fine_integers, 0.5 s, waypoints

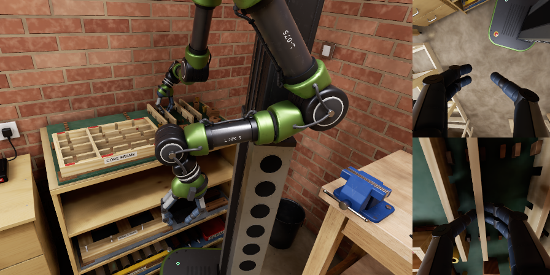R 263 -615 904, 0 0 -100, -86 -50 0, 7, tips 0 -13 145, 12 11 147, -12 11 147. L 133 228 971, 20 3 -98, -97 -15 -21, 32, tips 0 25 145, 12 -24 146, -12 -24 146. Base. Camera 111 739 1513, -6 -87 -49, -100 2 7
26305,-61491,90438,-27236,15642,-26,693,0,-1326,14538,1151,1074,14694,-1151,1079,14663,13347,22768,97051,-22563,19425,-2020,3227,0,2523,14543,1152,-2414,14613,-1151,-2414,14613,0,0,0

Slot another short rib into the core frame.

26318,-61439,92136,-27238,15641,-32,0,0,1774,12538,1151,-1626,13166,-1151,-1521,13263,13364,22772,97049,-22573,19427,-2033,3236,0,2524,14529,1151,-2450,14622,-1151,-2450,14622,19,-11,-1
